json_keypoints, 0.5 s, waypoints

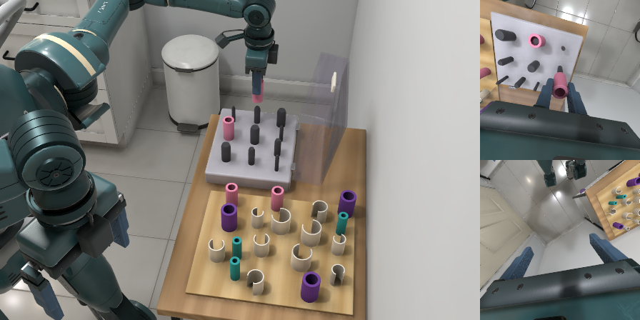R 404 -103 443, 0 0 -100, 0 100 0, 110. L 227 625 162, 0 1 -100, -38 92 1, 27. Base. Camera 765 -342 1040, -36 59 -72, 86 52 0
{"right": {"points": [403.9, -103.4, 562.5, 403.8, -168.4, 442.5, 404.1, -38.4, 442.5]}, "left": {"points": [227.7, 624.7, 281.6, 218.3, 647.0, 161.8, 236.2, 603.7, 161.4]}, "base": [0.0, 0.0, 0.000]}

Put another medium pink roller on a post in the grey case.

{"right": {"points": [403.9, -103.4, 562.5, 403.8, -168.4, 442.4, 404.1, -38.4, 442.5]}, "left": {"points": [227.1, 625.6, 266.7, 219.6, 643.5, 146.9, 233.8, 609.3, 146.6]}, "base": [-0.2, 0.1, 0.000]}
